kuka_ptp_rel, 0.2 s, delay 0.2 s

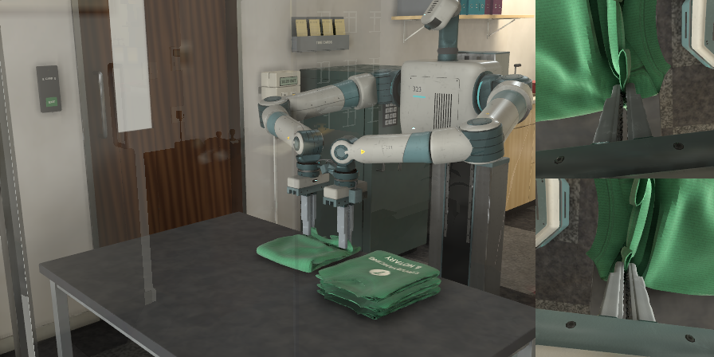R joints 81 23 -93 92 81 -83 -20, 627 -72 36, 1 0 -100, 100 0 1, 5. L joints 81 22 -92 90 81 -84 -21, 634 74 34, 1 0 -100, -100 -1 -1, 6. Torso joints 666. Base. Camera 1861 1146 610, -64 -73 -23, -75 67 -2

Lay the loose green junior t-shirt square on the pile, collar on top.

R: PTP_REL {A1 0.78, A2 0.87, A3 -0.35, A4 3.81, A5 -4.10, A6 0.28, A7 3.44}
R: GRIP(0.0)
L: PTP_REL {A1 0.68, A2 0.73, A3 -0.54, A4 4.05, A5 -4.66, A6 0.30, A7 3.92}
L: GRIP(6.3)
